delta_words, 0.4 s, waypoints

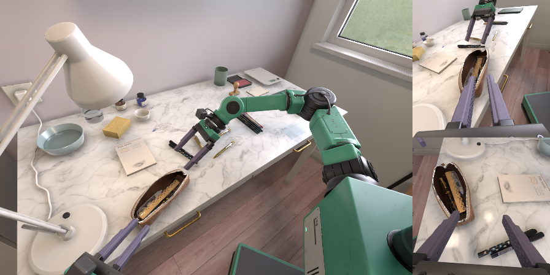R -42 473 402, -64 67 -37, -46 5 89, 80. L -119 443 161, 33 40 86, 92 7 -38, 21. Camera 539, 5 68 73, 100 -8 0

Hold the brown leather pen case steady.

R right 8 down 5 near 36 tipnear 1 ccw 27 tipleft 5 open 1 L left 44 down 7 away 6 tipnear 12 cw 4 tipleft 7
